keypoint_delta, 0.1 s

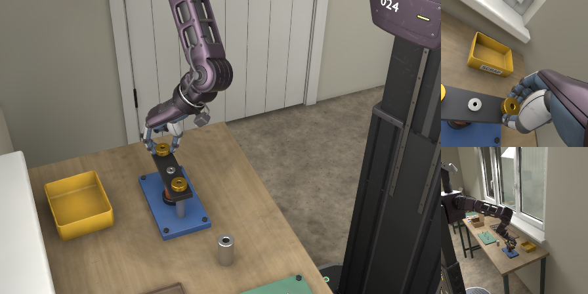R -116 826 953, 0 100 0, -99 0 11, 22, tips 12 24 104, 20 59 105, 4 59 105, -8 34 50, -18 33 46. Base. Camera 939, 0 65 76, 100 0 0

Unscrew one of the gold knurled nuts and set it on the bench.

R500499499483501515517501485t502518493i498490497m501490497r500501498l500500499 B500500500
